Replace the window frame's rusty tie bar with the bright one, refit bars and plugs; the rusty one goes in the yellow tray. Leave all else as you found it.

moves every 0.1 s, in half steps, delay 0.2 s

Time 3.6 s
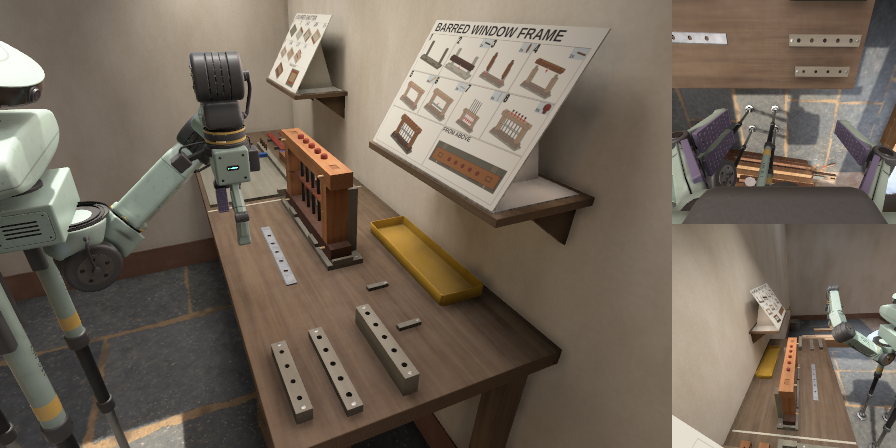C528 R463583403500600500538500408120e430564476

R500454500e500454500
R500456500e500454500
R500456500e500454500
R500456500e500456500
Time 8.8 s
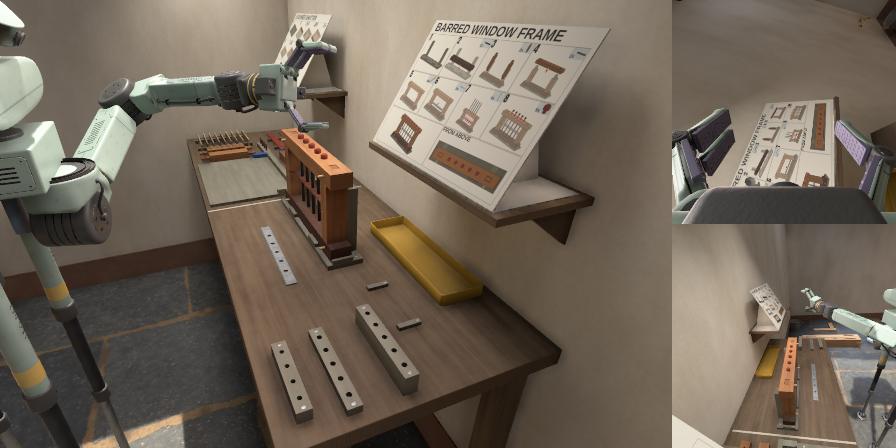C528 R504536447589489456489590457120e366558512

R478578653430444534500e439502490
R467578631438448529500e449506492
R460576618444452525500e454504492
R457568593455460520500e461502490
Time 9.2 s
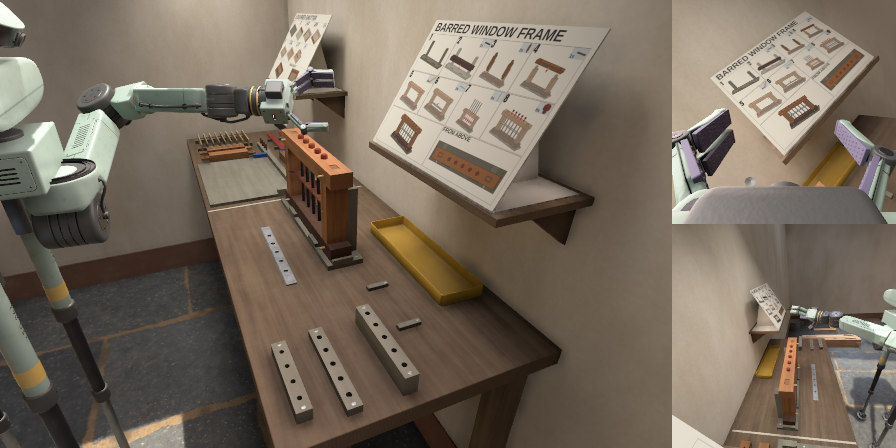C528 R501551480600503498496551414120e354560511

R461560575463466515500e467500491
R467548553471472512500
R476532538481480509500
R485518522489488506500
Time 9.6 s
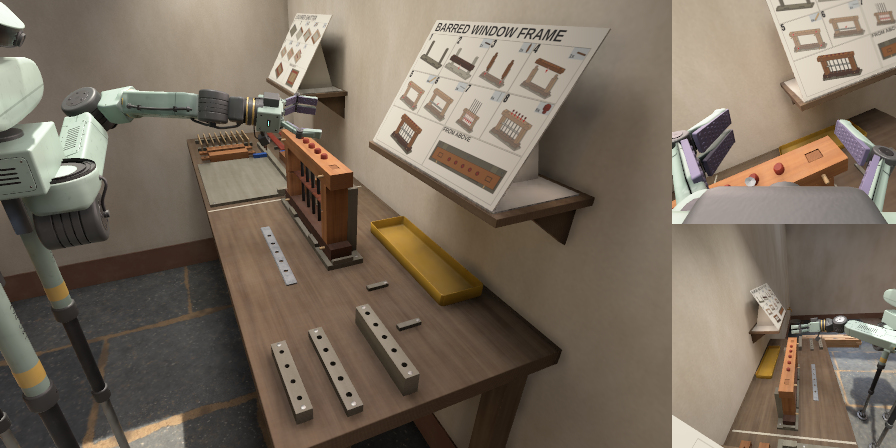C528 R493565498596519521516523404120e347561509

hold
R500502500
hold
hold
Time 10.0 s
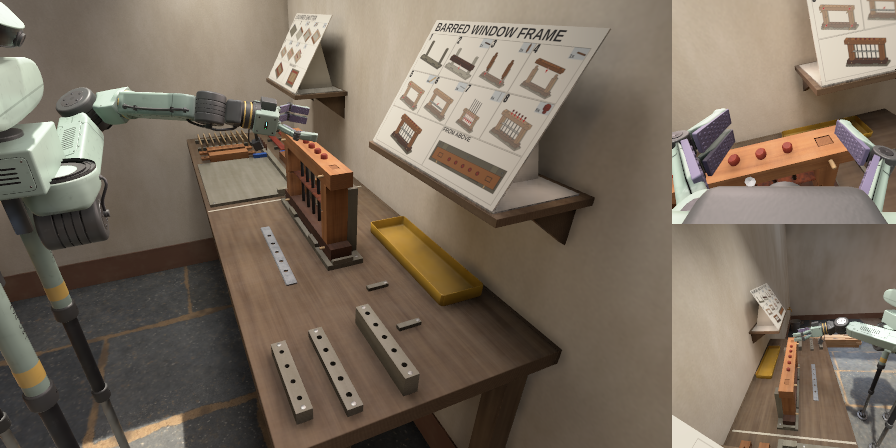C528 R490568502593524526523517404120e346561509

hold
Re505526513
Re516560528
Re522580535
Re527582533
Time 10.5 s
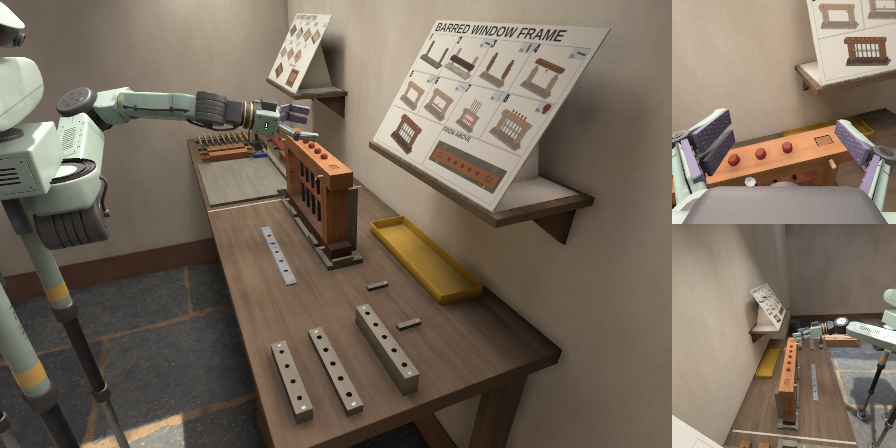C528 R490568502593524526523517404120e347566511

Re532582528
R500500500e536580523
R500500500e537582520
Re543580516
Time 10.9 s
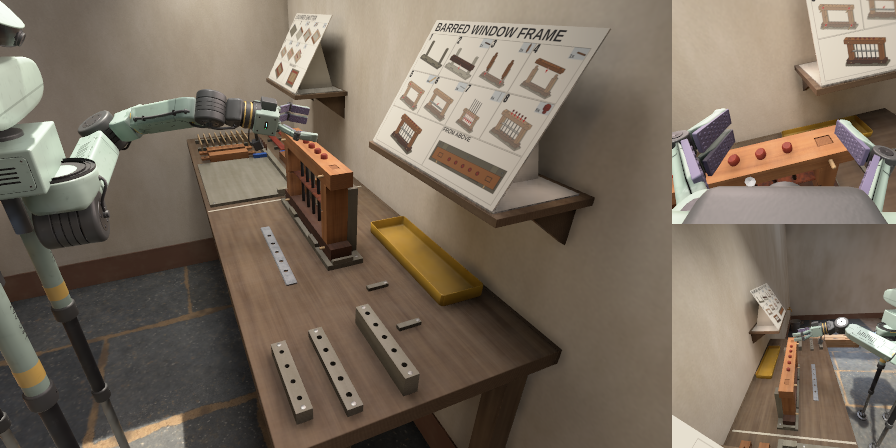C528 R490568502594524526523517404120e353583517

R500502500498498504460e541558511
R498502499494496508460
R495504496491496518460e525482502
R493504495487494525460
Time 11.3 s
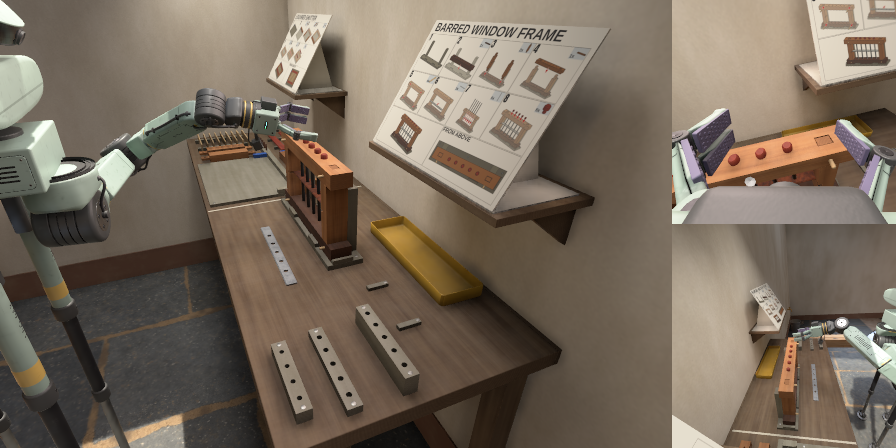C528 R490568502593526527523516404119e360594520

R494508493485492531460
R492508492484490534460
R493506491484492534460
R492506492484492534460
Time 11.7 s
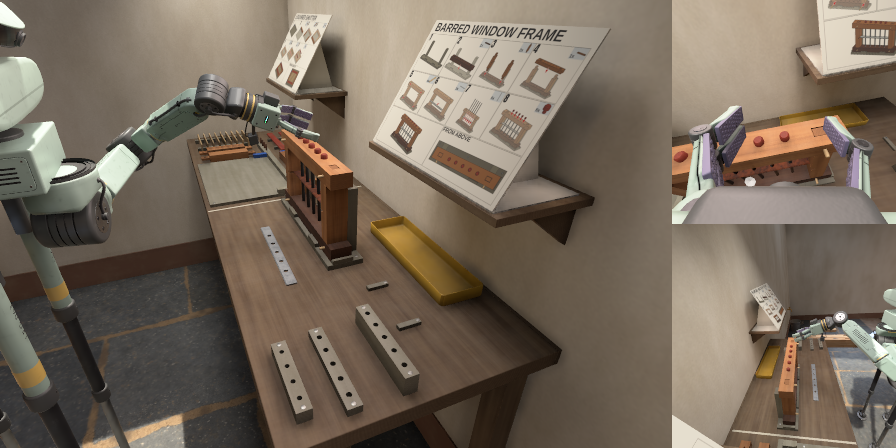C528 R489570501585545528525512404089e366583519

R492508492484492534460e533440488
R490508492484492534466e534442486
R490506492484492534500e537448485
R492506492484492534500e541454485
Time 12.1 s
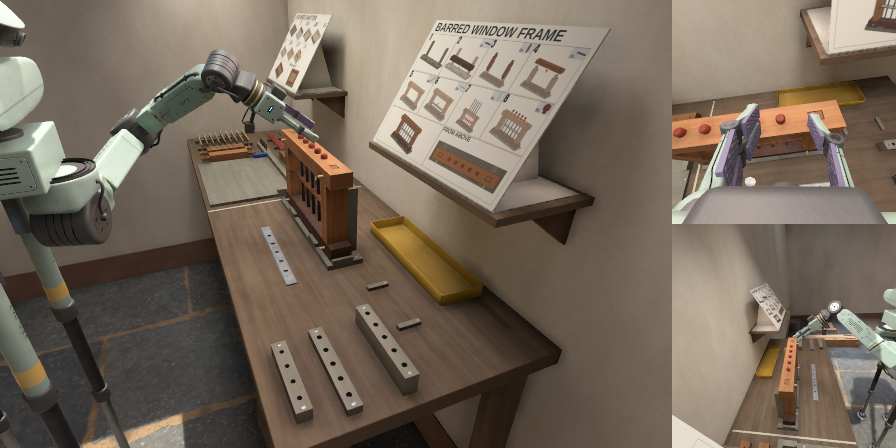C528 R487571500570567525528507404052e373571517

R492508494484492534500
R490508492484492534500
R492508492484492534500
R497506497484492534500
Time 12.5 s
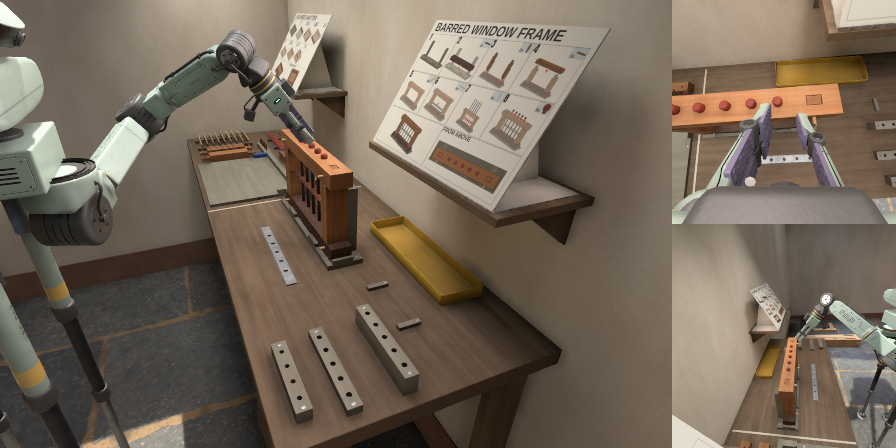C528 R485573498550584520532503405032e381563514

R507508505485492535500
R518512514485494535500e566468471
R532514526485496535500e575470464
R547514539485498535500e596482457
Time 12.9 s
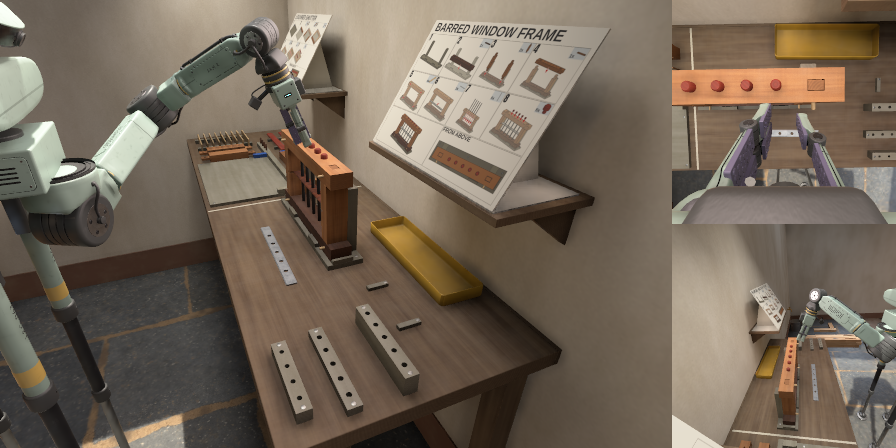C528 R485574498527596511537501407032e393558509

R550516540488500530500e601496455
R543514533491500522500
R526508521497500512500
R511502509500500504500
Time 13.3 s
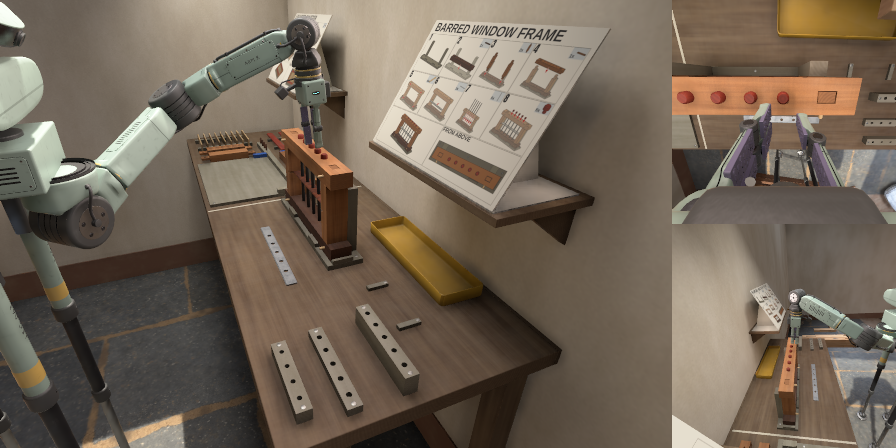C528 R494577505504600501538499408032e413556500

R503502503
hold
hold
hold
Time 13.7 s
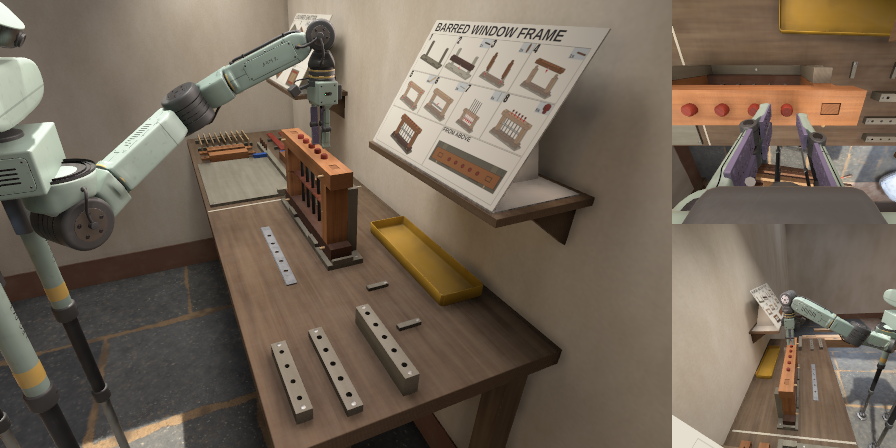C528 R497578507500600500538500408032e416556499

R502516496
R503530493
R505538493
R503532497
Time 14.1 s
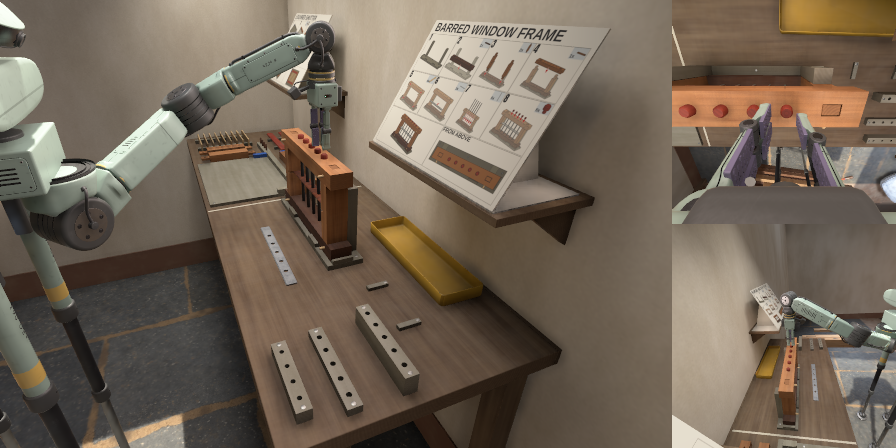C528 R497581506500600500538500408032e415558500

R500520500
R500508500
hold
R500500500500500500479
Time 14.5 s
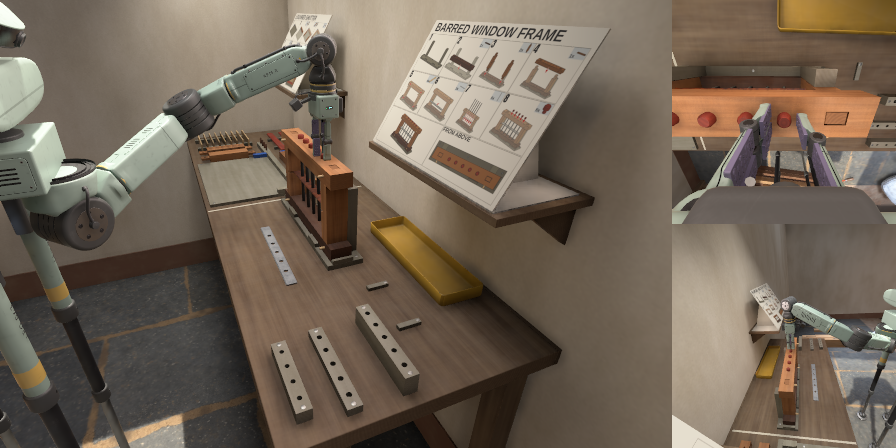C528 R497585506500600500538500408032e414560502

R500500500
hold
hold
hold
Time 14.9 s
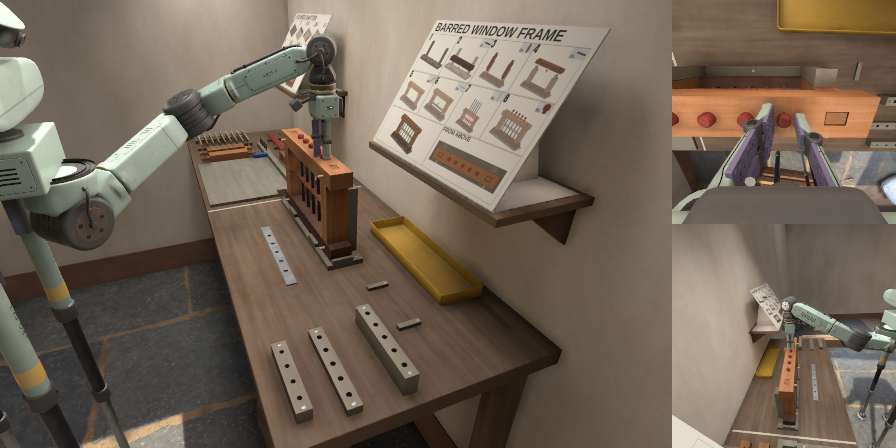C528 R497585506500600500538500408018e414560502

hold
hold
hold
R498482499
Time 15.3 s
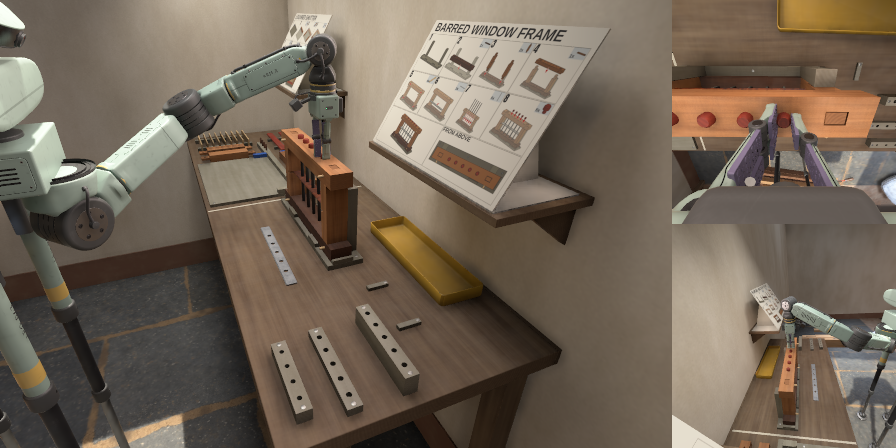C528 R497585506500600500538500408017e414560502

R495466496e501476487
R485466479501500498500
R469480459502498494500
R453494435503500493500
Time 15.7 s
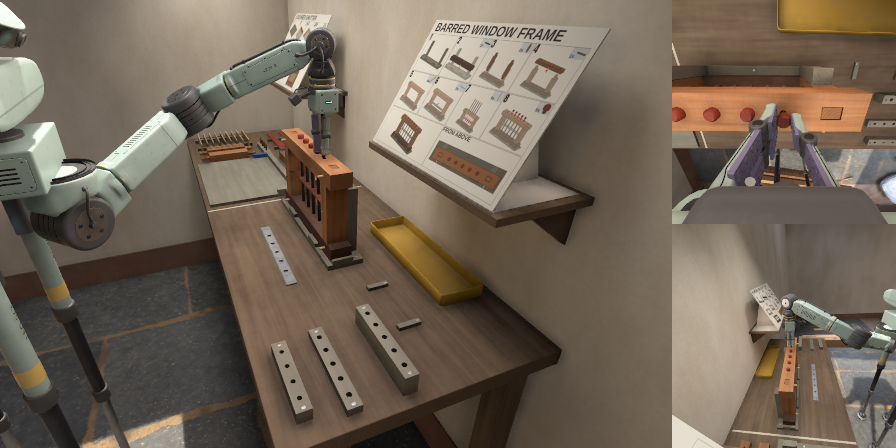C528 R496580504501600500538500408017e413557501

R445504414503500493500
R455516399502500494500e456498518
R472526389500500496500e480496507
R496536388e512500496
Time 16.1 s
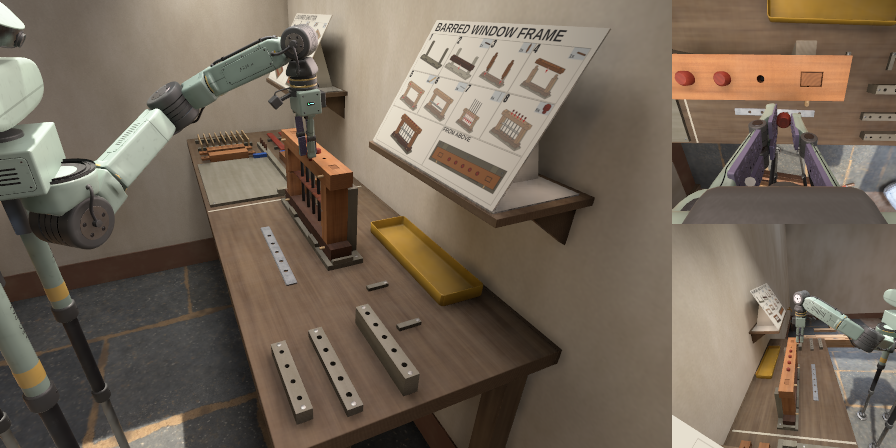C528 R487581488507600504539501408017e402556506

R515544391497500501500e538506487
R525548393497500503500e551506480
R526548394e556506475
R526546394499500502500e560506471
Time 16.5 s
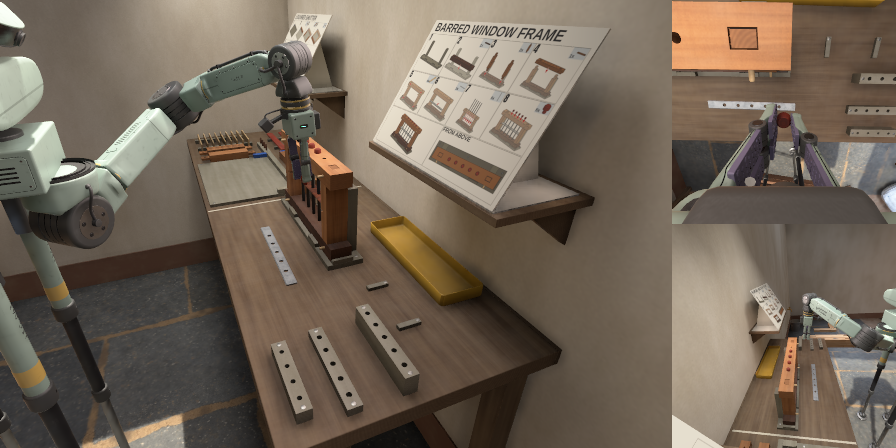C528 R488590465506600503539501408017e408556503

R527550392499500502500e564508466
R527550392497500501500e565508462
R526548396497500501500e563510459
R526546396497500501500e565512453
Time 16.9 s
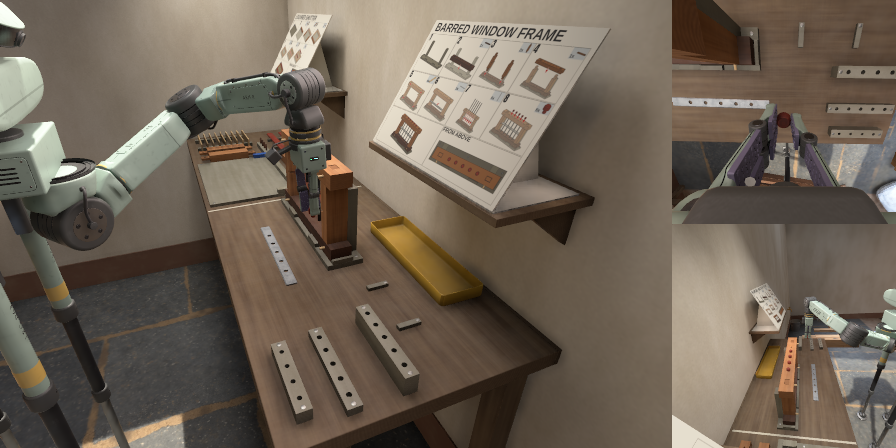C528 R494600444505600503539501408017e421557496

R526548396e565514447
R526548394497500501500e565514442
R526548394e565518436
R528546397497500501500e562520435
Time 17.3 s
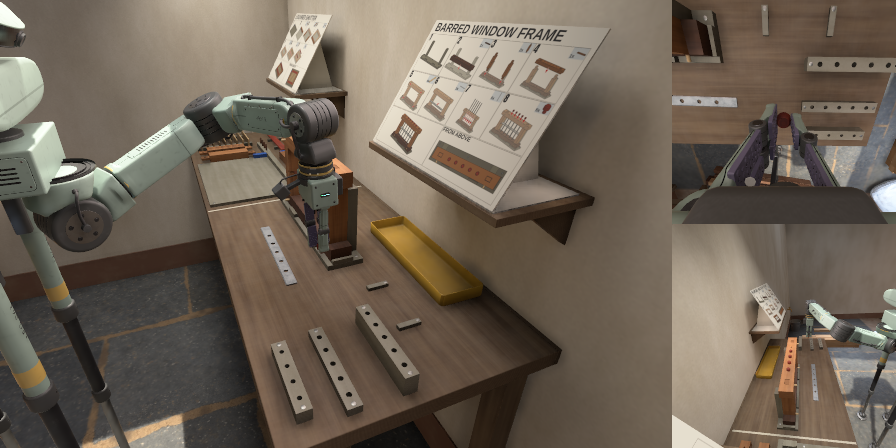C528 R499610422503600502539501408017e435560485

R526548394e560522428
R528546397497500501500e555520423
R528548397
R528548395
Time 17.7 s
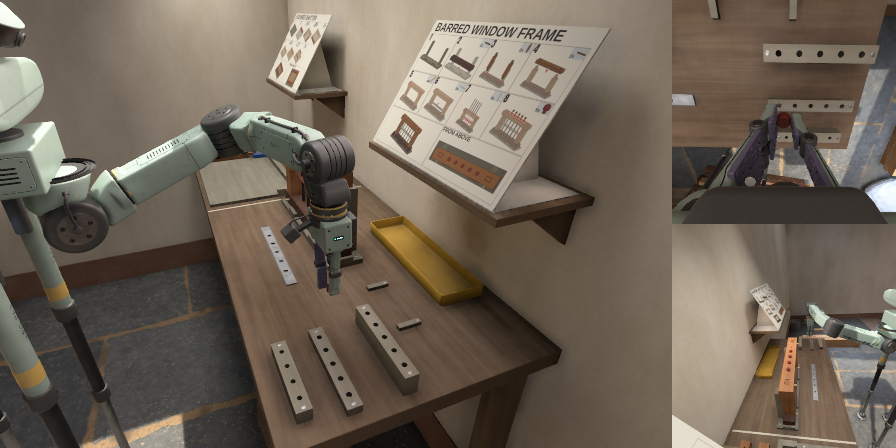C528 R504619400501600501539501408017e448564470

R526550396499500502500
R525554402e536530413
R523558419
R516558446
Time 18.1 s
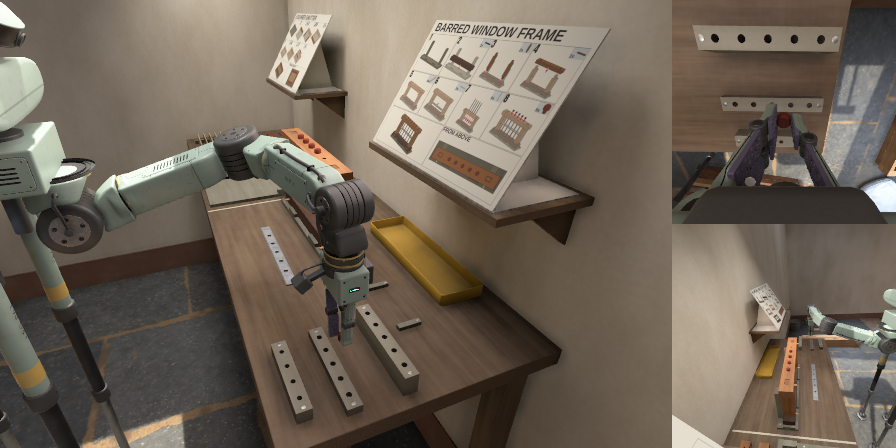C528 R510630379499600501539501408017e457571451

R508550475
R502530494498500499500
R502510501
hold
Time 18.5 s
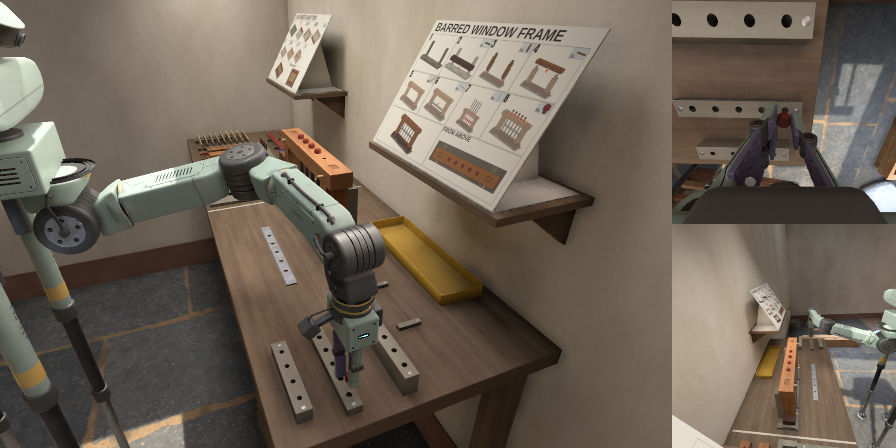C528 R512640371500600501539501408017e460577445

hold
R500500500
R496504498
R495506496
R495510496
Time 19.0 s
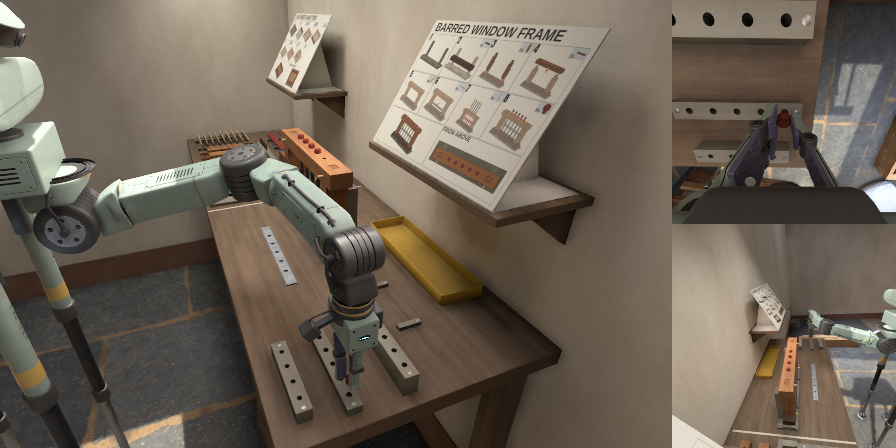C528 R512640371500600500539500408017e460577445

R498512499
R500512500
R500512500
R500510500
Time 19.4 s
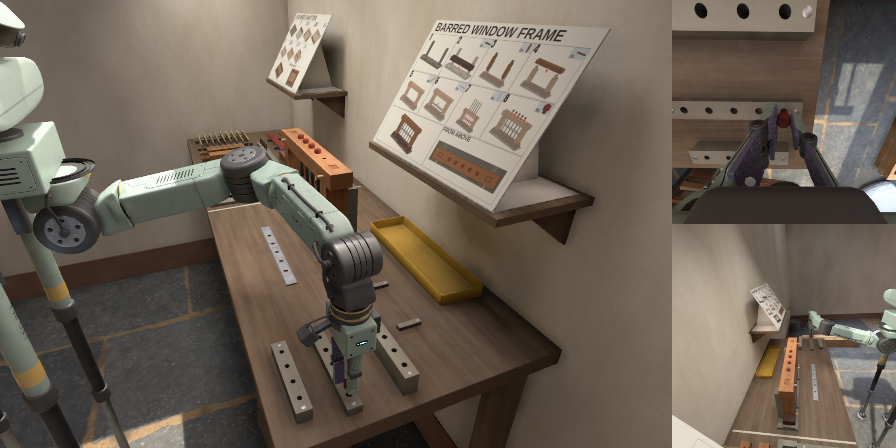C528 R511642371500600501539501408017e460578445

R500510500
R500508500
R500508500
R500508500
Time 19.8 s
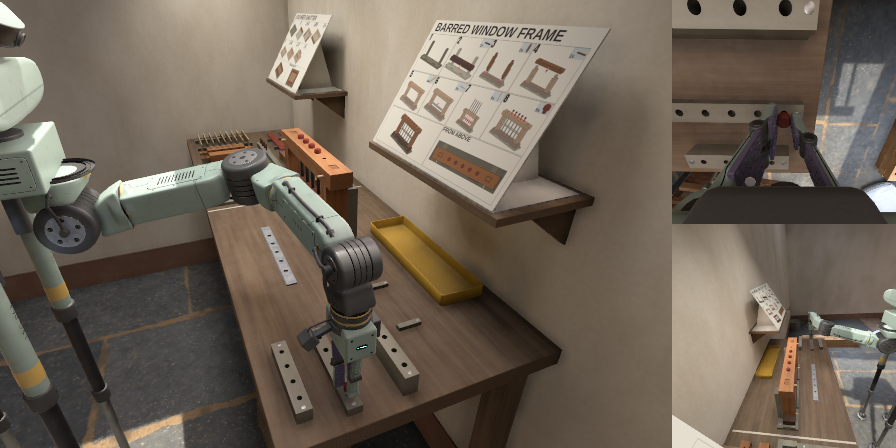C528 R511644371500600501539501408017e460579445

R500510500
R500512500
R500512500
R500508500e501498498
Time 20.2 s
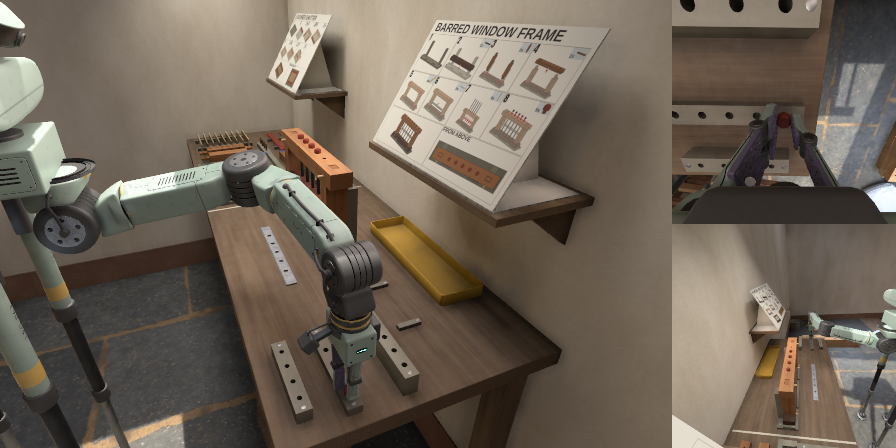C528 R511646371500600501539501408017e461581445

Re498492499
hold
hold
R500500500500500500510
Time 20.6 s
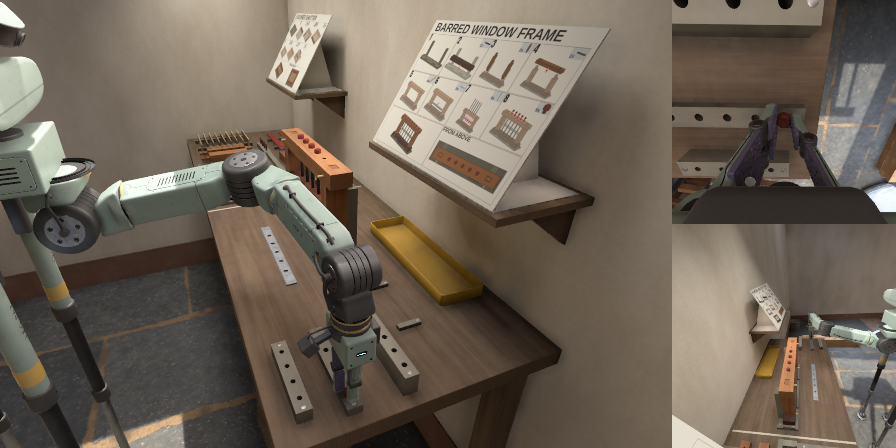C528 R511647371500600501539500408017e460580445

R500500500500500500509
hold
hold
hold
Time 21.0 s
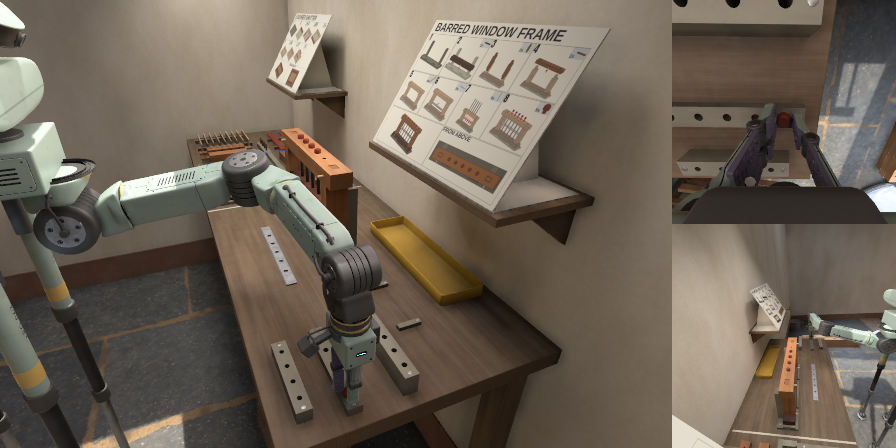C528 R511647371500600500539500408026e461580445

R498484504
R499464508500500500506
R492448529
R484446554501500498500
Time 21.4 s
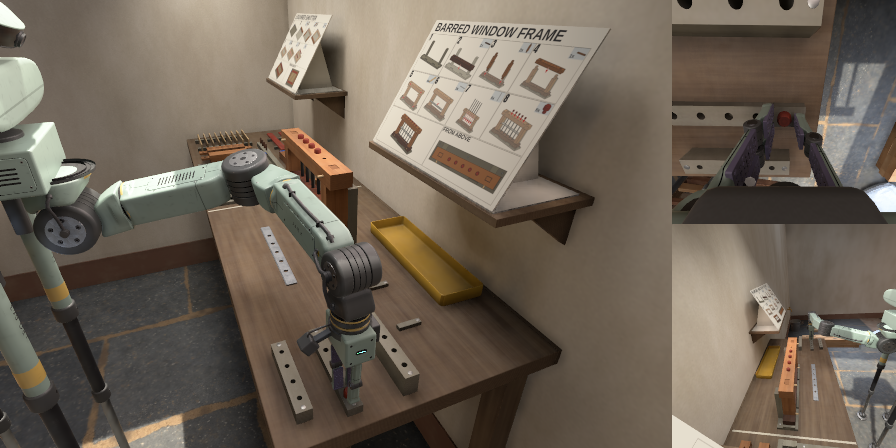C528 R511644372500600500539500408027e460578446

R476448579e470462578
R471448592501500498500e462460586
R470448598e455462588
R470448598501500498500e452468584
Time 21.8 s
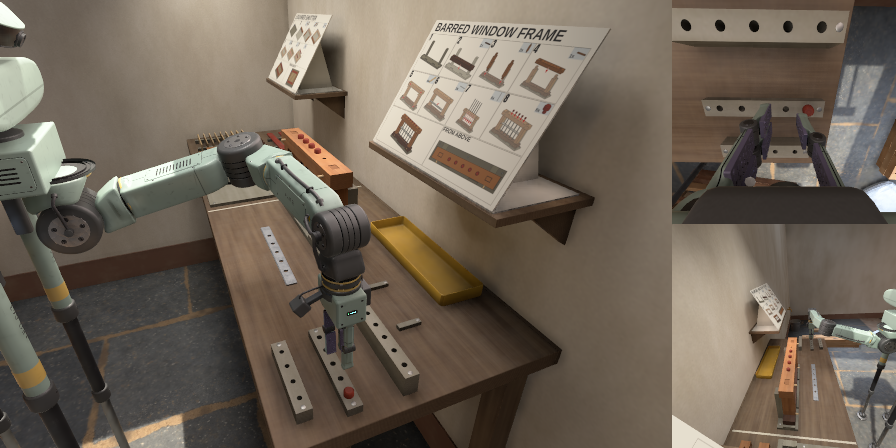C528 R507633386502600501539500408032e455571460

R470448598e447470580
R469448600e443472576
R469450600502500501500e444486572
R471448601503500499500e449508572
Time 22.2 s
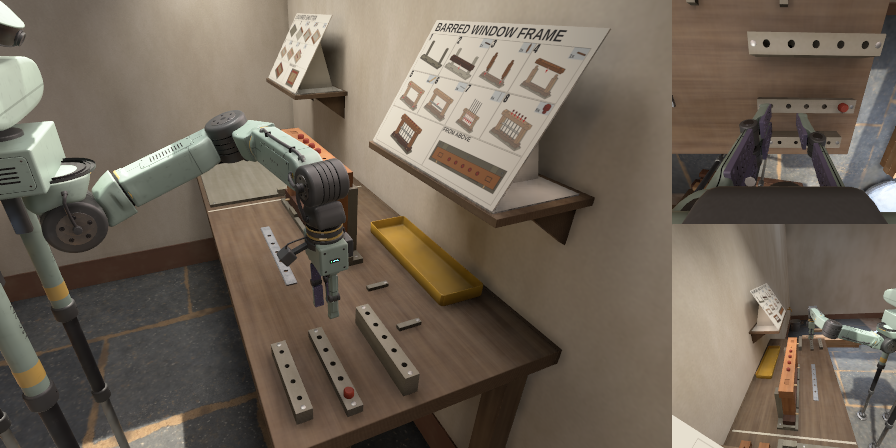C528 R500623406503600501539499408032e443565477

R471450596e446508567
R471450601503500499500e438494561
R470448598503500499500e435484553
R470448598e432486550
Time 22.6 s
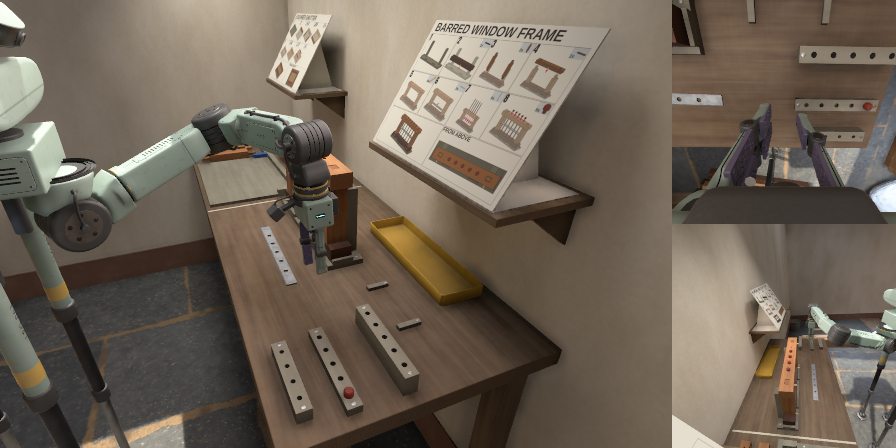C528 R494612426505600502539500408032e431565492

R471450596501500498500e434488544
R472450599e431490541
R469448600503500499500e433488535
R469448600e428478528
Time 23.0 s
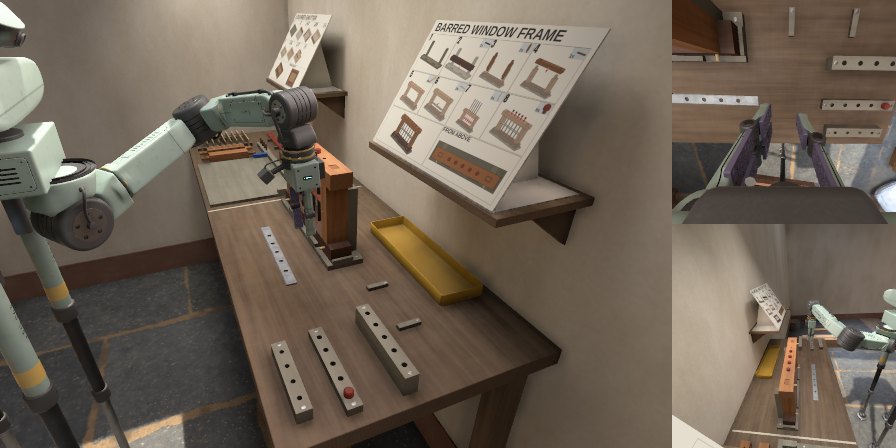C528 R488601446507600502539499408032e417562502

R471448596503500499500e432478524
R471450596e438486520
R474452600501500498500e445496518
R480454602e455498514
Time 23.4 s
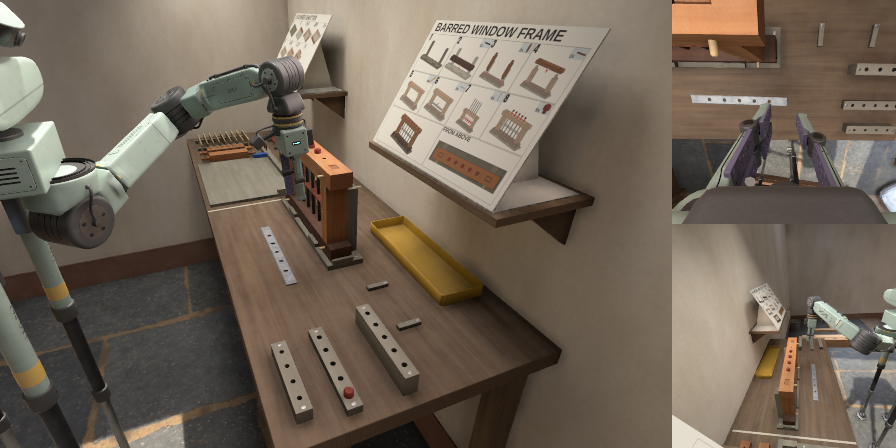C528 R482590467508600503539500408032e403559507

R491460605e470498509
R507470604500500504500e493498501
R522480609500500506500e515498495
R537490604499500508500e535500489
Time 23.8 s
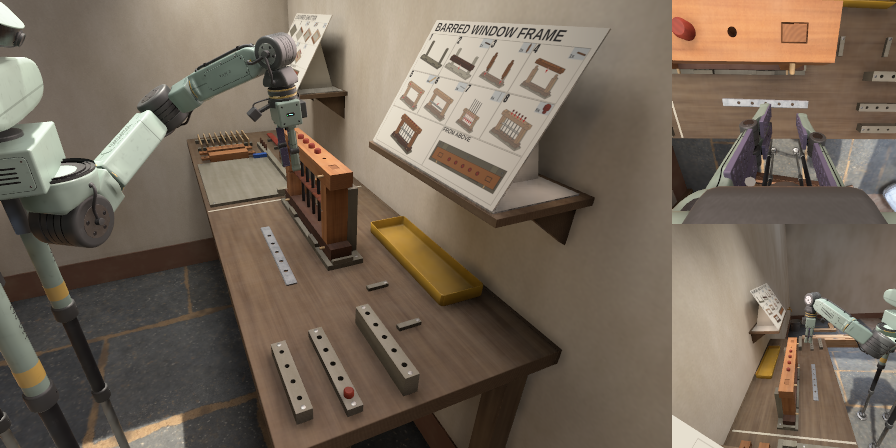C528 R480582488508600503539499408032e396559509

R547498602499500508500e551500482
R549502596499500508500e565500475
R543502580500500506500e559498472
R533502557
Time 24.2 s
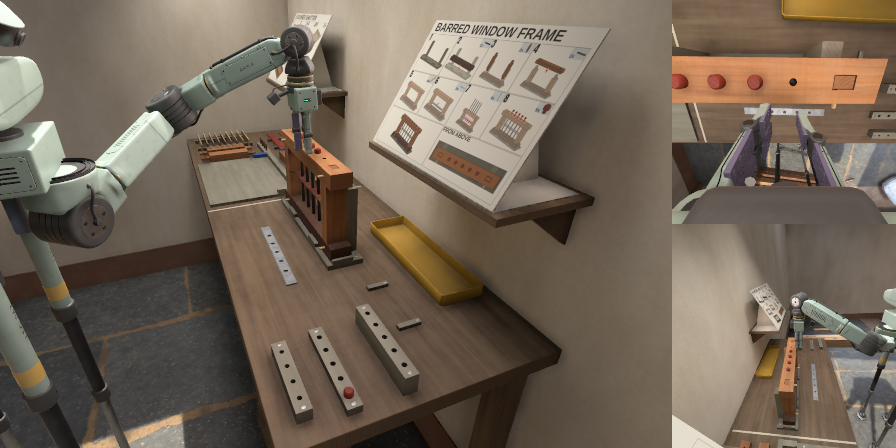C528 R488581510502600500539499408032e406559506

R520500530504500502500
R509500510
hold
hold
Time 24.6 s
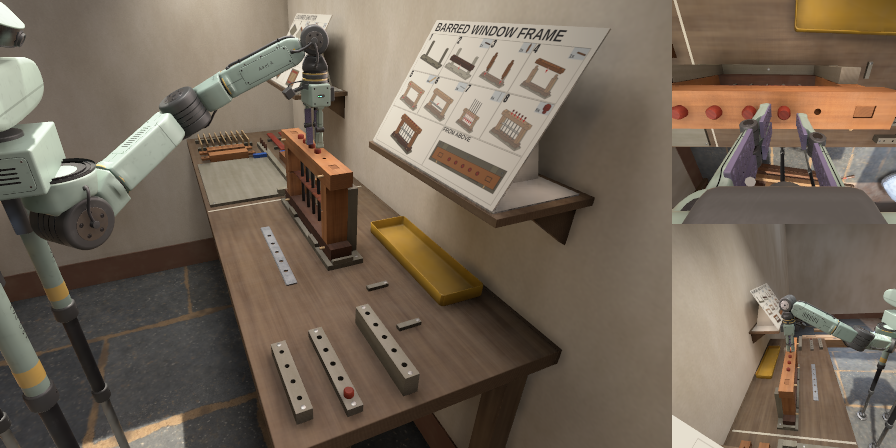C528 R492581517500600500538500408032e412559502

R502518501
R502532501
R500528500
hold
